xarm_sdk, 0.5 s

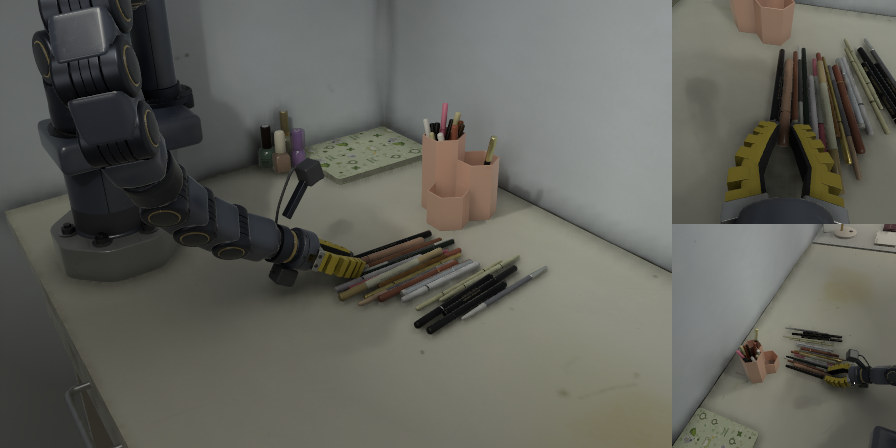R 227 220 16, 0 85 -52, 100 0 0, 9. Camera 913 -201 501, -76 45 -47, 53 85 -4
arm.set_servo_cartesian([226.9, 220.1, 15.9, 179.8, -58.7, 90.1])
arm.set_gripper_position(89)

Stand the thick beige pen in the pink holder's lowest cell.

arm.set_servo_cartesian([226.0, 221.1, 41.0, 180.2, -58.5, 89.8])
arm.set_gripper_position(79)
